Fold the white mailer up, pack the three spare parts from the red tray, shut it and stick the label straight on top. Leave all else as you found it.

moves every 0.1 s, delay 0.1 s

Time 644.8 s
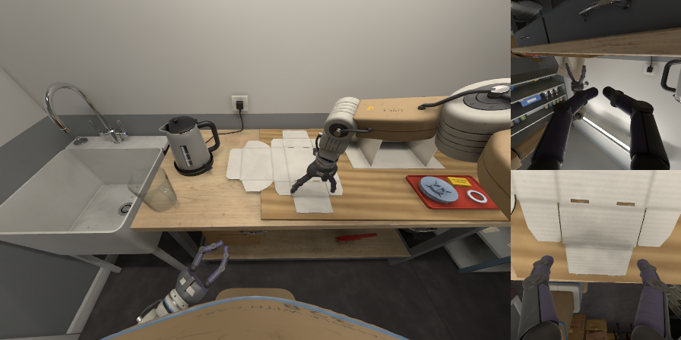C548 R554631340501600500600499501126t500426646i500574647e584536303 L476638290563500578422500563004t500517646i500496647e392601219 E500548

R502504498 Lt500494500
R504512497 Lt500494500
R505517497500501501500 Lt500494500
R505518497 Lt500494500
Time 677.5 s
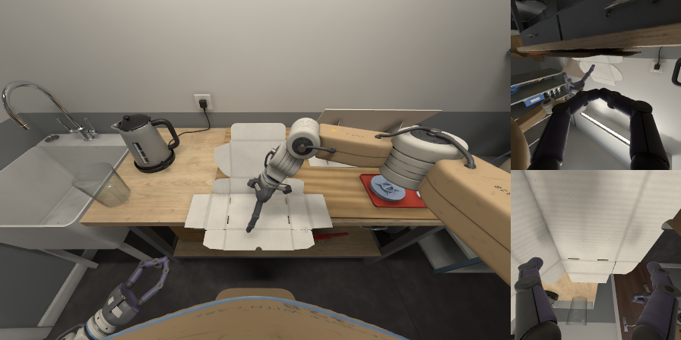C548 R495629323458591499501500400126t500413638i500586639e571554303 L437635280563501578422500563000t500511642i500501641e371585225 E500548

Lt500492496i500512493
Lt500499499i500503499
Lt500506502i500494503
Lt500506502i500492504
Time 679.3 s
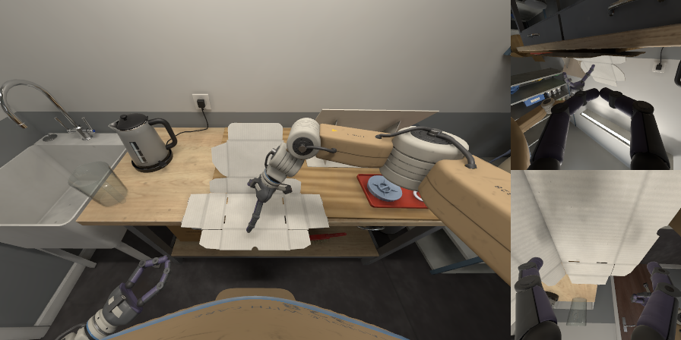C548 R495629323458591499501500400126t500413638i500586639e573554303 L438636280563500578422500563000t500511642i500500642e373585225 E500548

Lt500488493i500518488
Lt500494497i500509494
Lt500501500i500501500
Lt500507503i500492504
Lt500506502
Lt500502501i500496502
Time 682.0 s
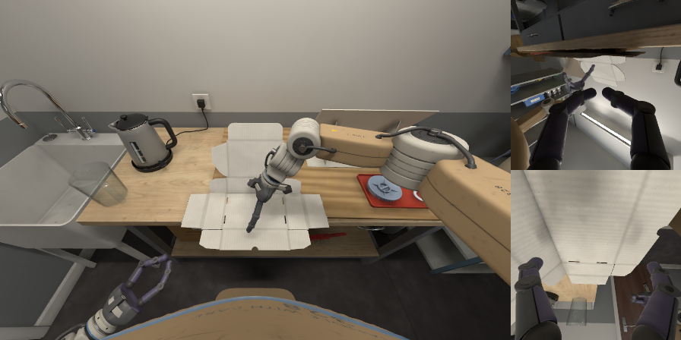C548 R495629323458591499501500400126t500413638i500586639e573554303 L438636280563500578422500563008t500517644i500493645e373585225 E500548

Lt500475487i500532476
Lt500483491i500524483
Lt500489495i500515491
Lt500496498i500507496
Lt500503501i500498502
Lt500507502i500492504
hold
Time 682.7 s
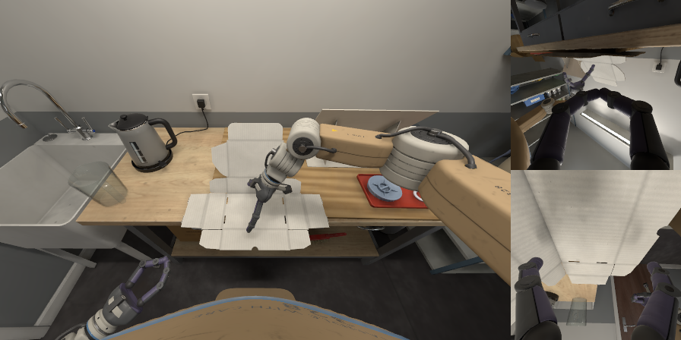C548 R495629323458591499501500400126t500413638i500586639e573554303 L438636280563500578422500563000t500513643i500500642e373585225 E500548

Lt500498500i500502499
Lt500485494i500520488
Lt500475487i500533476
Li500527479
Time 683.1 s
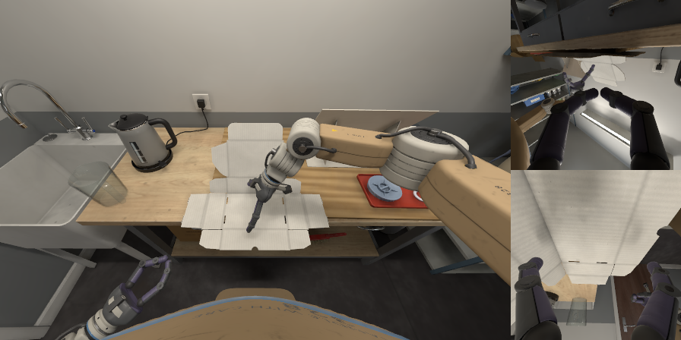C548 R495629323458591499501500400126t500413638i500586639e573554303 L438636280563500578422500563000t500512642i500500642e373585225 E500548

Lt500486493i500519487
Lt500493497i500511494
Lt500499499i500502499
Lt500506502i500492504
Lt500506502i500492504
hold
Lt500491497i500511494
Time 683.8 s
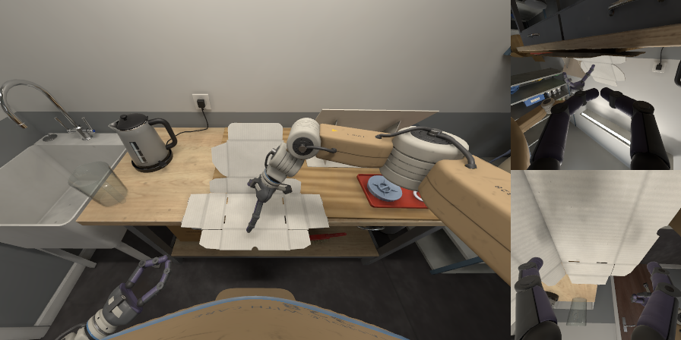C548 R495629323458591499501500400126t500413638i500586639e573554303 L438636280563500578422500563006t500517644i500494645e373585225 E500548

Lt500479490i500527482
Lt500475487i500532476
Lt500483491i500524483
Lt500490495i500515491
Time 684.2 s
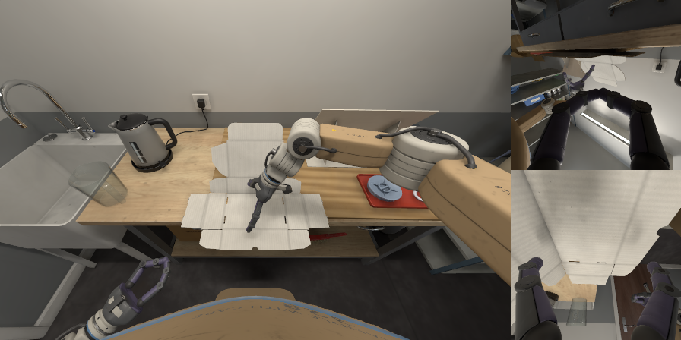C548 R495629323458591499501500400126t500413638i500586639e573554303 L438636280563500578422500563000t500511642i500500641e373585225 E500548

Lt500496498i500507496
Lt500503501i500498502
Lt500507502i500492504
hold
Lt500498499i500502499
Lt500485494i500520488
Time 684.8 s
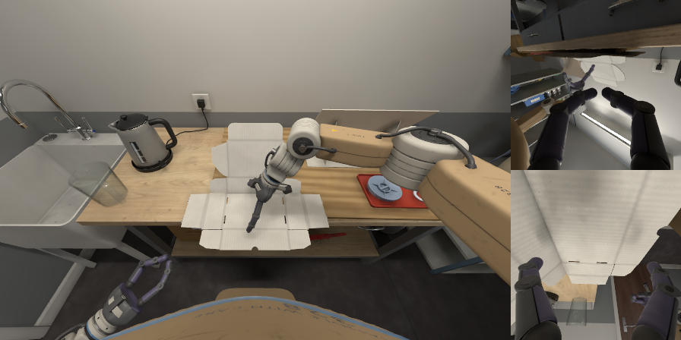C548 R495629323458591499501500400126t500413638i500586639e573554303 L438636280563500578422500563007t500517644i500494645e373585225 E500548

Lt500475487i500533476
Li500527479
Lt500486493i500519487
Lt500493497i500511494
Lt500499500i500502499
Lt500506502i500493503
Lt500507502i500492504
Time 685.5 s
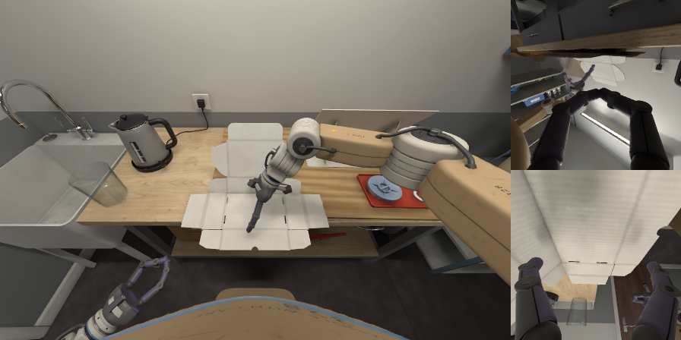C548 R495629323458591499501500400126t500413638i500586639e573554303 L438636280563500578422500563000t500512643i500499642e373585225 E500548

Lt500505501i500494503
Lt500491497i500511494
Lt500479490i500527482
Lt500475487i500532476
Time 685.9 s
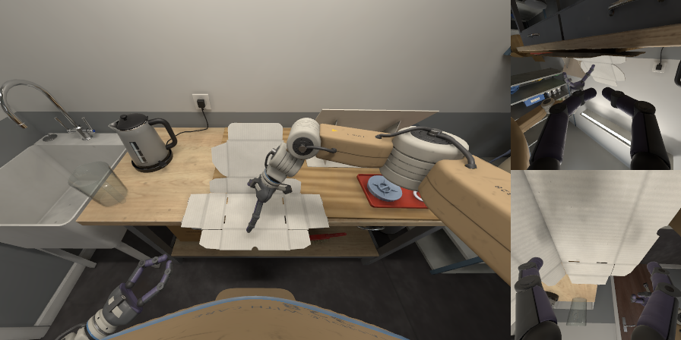C548 R495629323458591499501500400126t500413638i500586639e573554303 L438636280563500578422500563000t500512643i500499642e373585225 E500548

Lt500484492i500522485
Lt500491496i500514492
Lt500498499i500505498
Lt500504501i500496502
Lt500507502i500492504
hold
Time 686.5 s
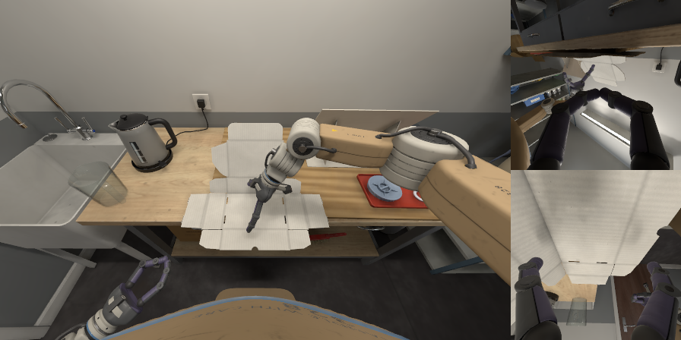C548 R495629323458591499501500400126t500413638i500586639e573554303 L438636280563500578422500563001t500515643i500497643e373585225 E500548

Lt500496499i500505498
Lt500482492i500523486
Lt500474487i500533476
Rt500503502i500499501 Lt500480489i500526480
